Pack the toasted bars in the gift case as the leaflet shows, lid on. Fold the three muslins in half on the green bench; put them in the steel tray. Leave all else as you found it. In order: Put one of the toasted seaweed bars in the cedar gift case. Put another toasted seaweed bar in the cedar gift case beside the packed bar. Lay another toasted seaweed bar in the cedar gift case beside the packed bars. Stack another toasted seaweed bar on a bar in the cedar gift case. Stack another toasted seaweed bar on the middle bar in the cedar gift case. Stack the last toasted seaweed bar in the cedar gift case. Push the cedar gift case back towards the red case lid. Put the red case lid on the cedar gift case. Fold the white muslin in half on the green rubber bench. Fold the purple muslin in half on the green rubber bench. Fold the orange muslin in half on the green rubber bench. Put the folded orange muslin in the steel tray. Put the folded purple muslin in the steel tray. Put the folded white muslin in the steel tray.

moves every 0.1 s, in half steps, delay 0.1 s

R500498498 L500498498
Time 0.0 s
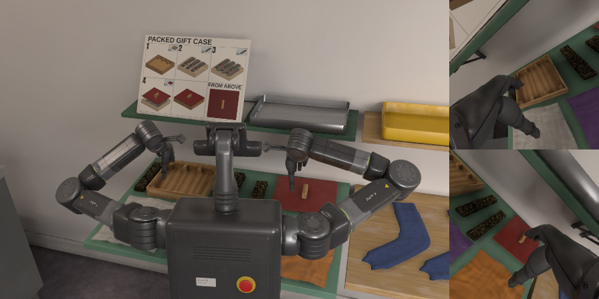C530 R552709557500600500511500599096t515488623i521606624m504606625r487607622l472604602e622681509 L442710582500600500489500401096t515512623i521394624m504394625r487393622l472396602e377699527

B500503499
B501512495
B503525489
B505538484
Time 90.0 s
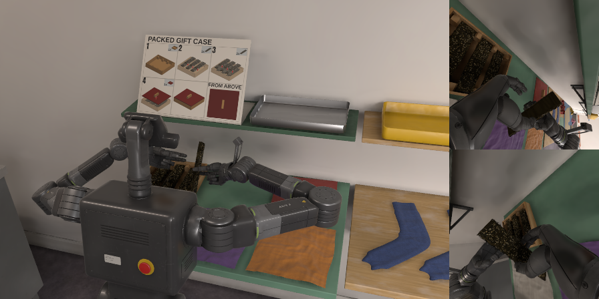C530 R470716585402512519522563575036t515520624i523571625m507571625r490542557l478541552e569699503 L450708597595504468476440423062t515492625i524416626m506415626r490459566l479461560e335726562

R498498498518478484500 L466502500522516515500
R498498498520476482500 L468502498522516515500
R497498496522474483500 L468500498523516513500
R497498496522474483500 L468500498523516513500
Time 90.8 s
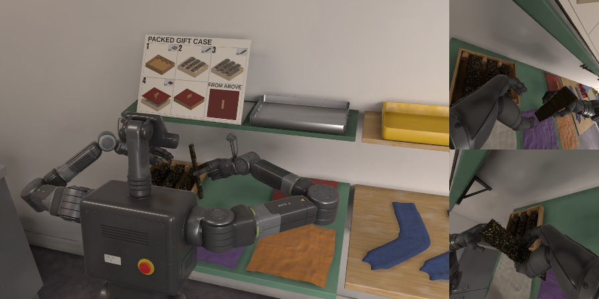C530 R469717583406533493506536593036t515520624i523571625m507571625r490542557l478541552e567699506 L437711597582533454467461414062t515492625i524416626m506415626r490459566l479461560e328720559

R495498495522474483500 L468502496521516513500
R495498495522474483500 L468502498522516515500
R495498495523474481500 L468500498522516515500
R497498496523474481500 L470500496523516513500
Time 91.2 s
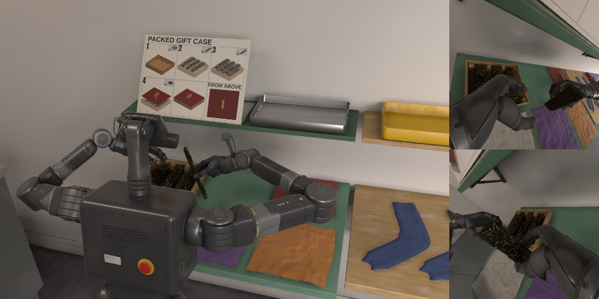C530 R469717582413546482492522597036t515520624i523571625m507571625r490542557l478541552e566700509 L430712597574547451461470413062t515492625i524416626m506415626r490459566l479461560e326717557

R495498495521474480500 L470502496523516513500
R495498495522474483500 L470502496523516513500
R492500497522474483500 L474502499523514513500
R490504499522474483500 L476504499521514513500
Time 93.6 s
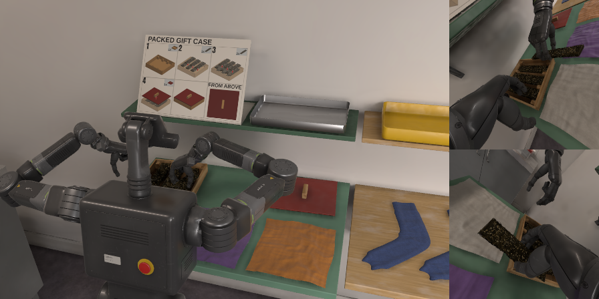C530 R452734592496600503407495535036t516520624i524571625m506571625r490542557l478541552e541696540 L398723600509600498416506446062t515492625i524416626m506415626r490459566l479461560e315704546

R479518524513484490500 L488504498515510508500
R486512514509490493500 L492502497509506505500
R493504505504494497500t499508499
hold
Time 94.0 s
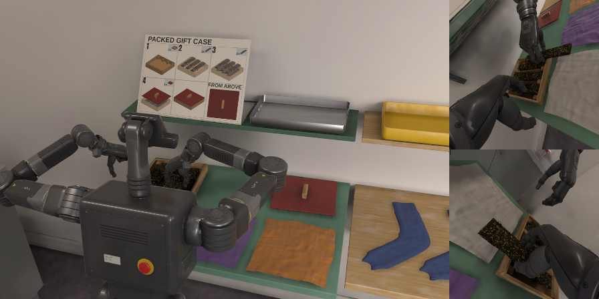C530 R447738597503599512403500524036t516520624i524571625m506571625r490542557l478541552e534697544 L395725601503600508412507453062t515492625i524416626m506415626r490459566l479461560e312701543

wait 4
R502496498
L502498498
hold
hold
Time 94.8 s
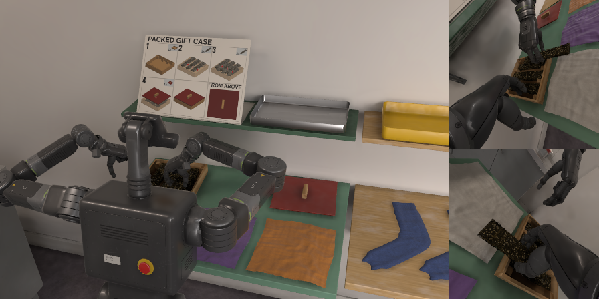C530 R447738598503599513403500523036t515520624i524571625m506571625r490542557l478541552e533697545 L395725601503600508412507454062t515492625i524416626m506415626r490459566l479461560e312701543

hold
R504500502
R505502509502500500500
R505506521502500498500
R506510529502500496500
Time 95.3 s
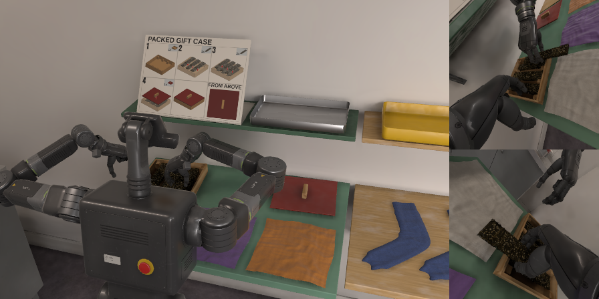C530 R447739599503599514403500523036t515520624i524571625m506571625r490542557l478541552e533697545 L395725601503600508412507454062t515492625i524416626m506415626r490459566l479461560e312701543

R509512537502498496500
R513510542502498496500
R513506544
R512504546
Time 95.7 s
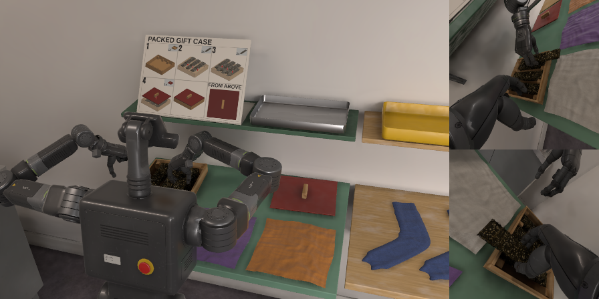C530 R449742607506599515403503522036t515520624i524571625m506571625r490542557l478541552e530698547 L395725601503600508412507454062t515492625i524416626m506415626r490459566l479461560e312701543

R512504548e472500513
R512502546
R511500542
R512500536
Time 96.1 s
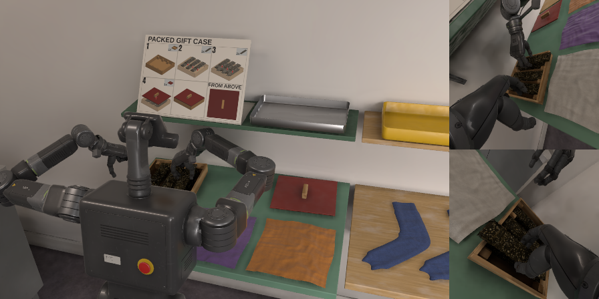C530 R452743617506599515403503522036t515520624i524571625m506571625r490542557l478541552e525699549 L395725601503600508412507454062t515492625i524416626m506415626r490459566l479461560e312701543

R509498527
R506498517
R503498506
R502498500
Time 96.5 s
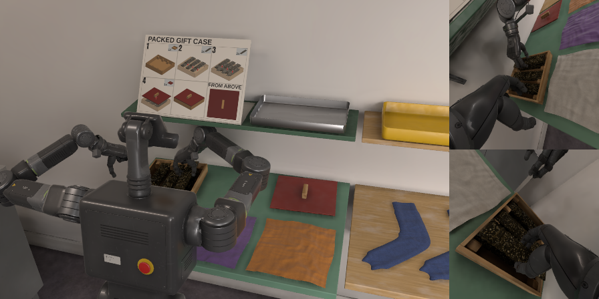C530 R453743622506599515403503522036t515520624i524571625m506571625r490542557l478541552e521699551 L395725601503600508412507454062t515492625i524416626m506415626r490459566l479461560e312701543

hold
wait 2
R502498500
R502502502
R502504502
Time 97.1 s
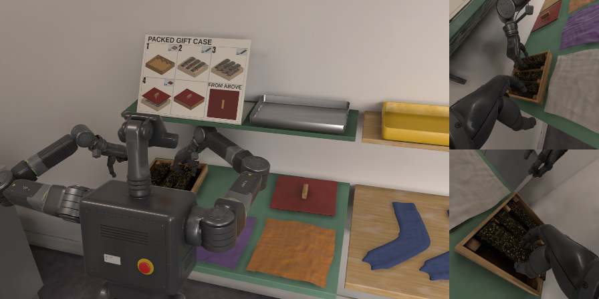C530 R453743623506599515403503522036t515520624i524571625m506571625r490542557l478541552e520699551 L395725601503600508412507454062t515492625i524416626m506415626r490459566l479461560e312701543

R500508500
R500508500
R500510498
R502510498
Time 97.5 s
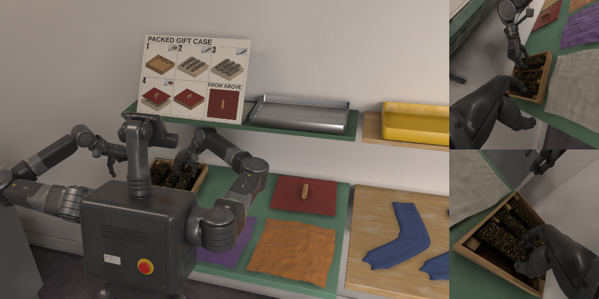C530 R453745623506599515403503522036t515520624i524571625m506571625r490542557l478541552e520700551 L395725601503600508412507454062t515492625i524416626m506415626r490459566l479461560e312701543

R502510498
R502510498
R500510498
R500510498
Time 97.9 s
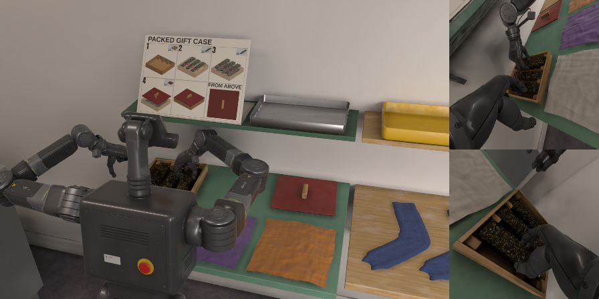C530 R453748623506599515403503522036t515520624i524571625m506571625r490542557l478541552e519702551 L395725601503600508412507454062t515492625i524416626m506415626r490459566l479461560e312701543

R500510498
R501508496
R501504496
hold
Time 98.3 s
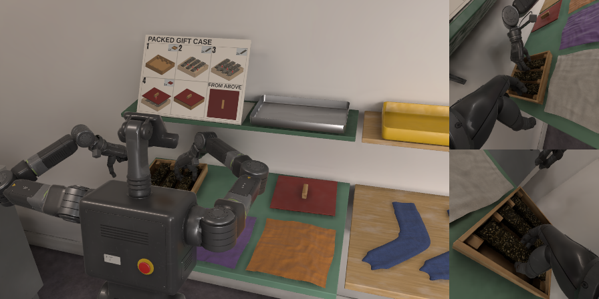C530 R453750623506599515403503522036t515520624i524571625m506571625r490542557l478541552e519703551 L395725601503600508412507454062t515492625i524416626m506415626r490459566l479461560e312701543

hold
Rt501507499i500497500m500498500
Rt500503500i500499500m500499500
Rt500499500i500501500m500501500
hold
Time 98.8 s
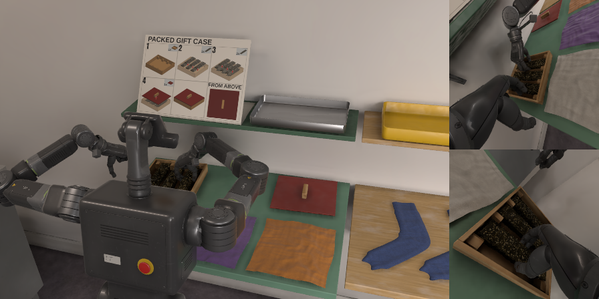C530 R453750623506599515403503522037t515520625i524571625m506571626r490542557l478541552e519703551 L395725601503600508412507454062t515492625i524416626m506415626r490459566l479461560e312701543

Rt500498500i500502500m500502500
Rt500498500i500502500m500502500
Rt500496500i500504500m500504500
Rt500497500m500504500r500500501l500500501
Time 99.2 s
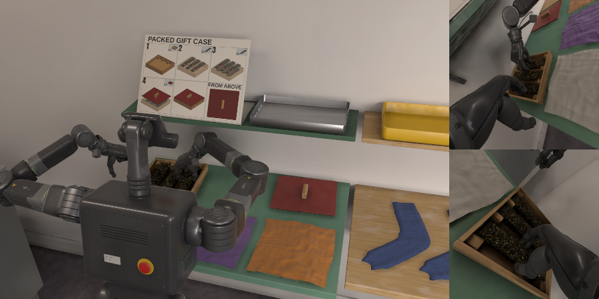C530 R453750623506599515403503522042t515517625i524574625m506574626r490542557l478541552e519703551 L395725601503600508412507454062t515492625i524416626m506415626r490459566l479461560e312701543

hold
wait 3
R502498500
R501498504
R503498508
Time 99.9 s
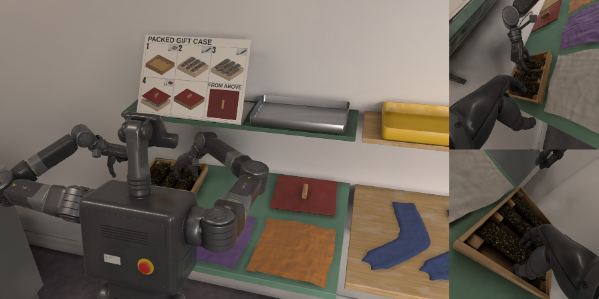C530 R453750623506599515403503522047t515515625i524576625m506577626r490542558l478541553e519703551 L395725601503600508412507454062t515492625i524416626m506415626r490459566l479461560e312701543

R503498508
R505498511
R505498509
R507498509
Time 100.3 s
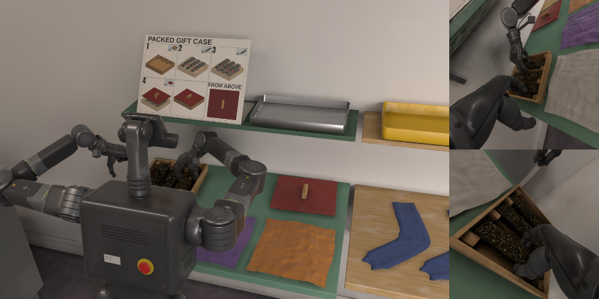C530 R453750625506599515403503522047t515515625i524576625m506577626r490542558l478541553e517703551 L395725601503600508412507454062t515492625i524416626m506415626r490459566l479461560e312701543

R509496505
R512496502r500499501l500499501
R513496496500502500500t500501500r500499503
R515498494r500500502l500500502
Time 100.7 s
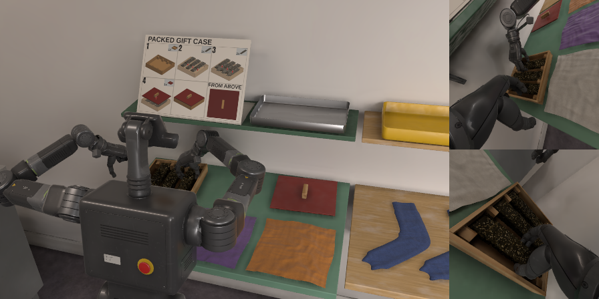C530 R455750627506599515403502522046t515516625i524577625m506577626r490542559l478541553e517703551 L395725601503600508412507453062t515492625i524416626m506415626r490459566l479461560e312701543

R515498492500502500500r500500502l501500501e513494496
R515500494t501497500l501500501
R517500494500502500500
R515500492t501495500l500499501
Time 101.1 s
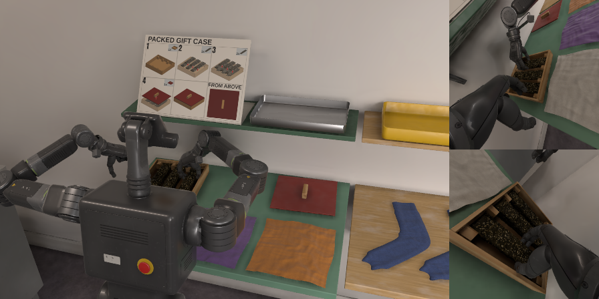C530 R457750626506599515403503523043t514519624i524577625m506577626r490541561l478541555e519702551 L395724601503600508412507453062t515492625i524416626m506415626r490459566l479461560e312701543

R517500492t501494500
R515500492t501494500
R517500492500502500500t501493500
R515500492
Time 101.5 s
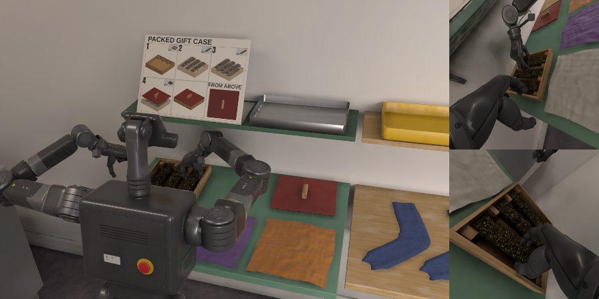C530 R459750625507599515403503524044t515518624i524577625m506577626r490541562l478540556e521703550 L395725601503600508412507453062t515492625i524416626m506415626r490459566l479461560e312701543

R515498494t501495500
R515498494502502502500
R515498492
R515500492500502500500
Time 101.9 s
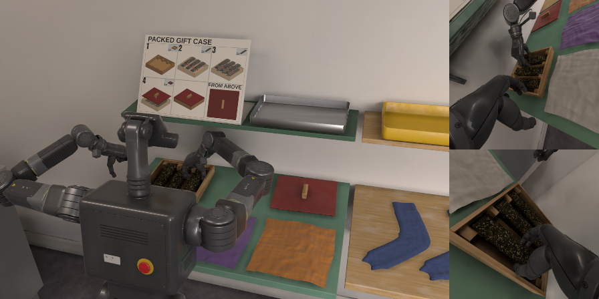C530 R462750624507599515403503525047t515515624i524577625m506577626r490541562l478540556e524703549 L395725601503600508412507454062t515492625i524416626m506415626r490459566l479461560e312701543

R515500492
R513500492500502500500t500497500
R513498492
R515498494
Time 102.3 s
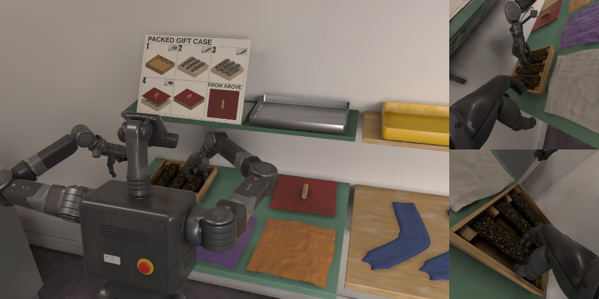C530 R464750623507599515404503526048t515514624i524577625m506577626r490541562l478540556e527703548 L395725601503600508412507454062t515492625i524416626m506415626r490459566l479461560e312701543

R515498494t501498500
R515500494500502500500
R513500494
hold
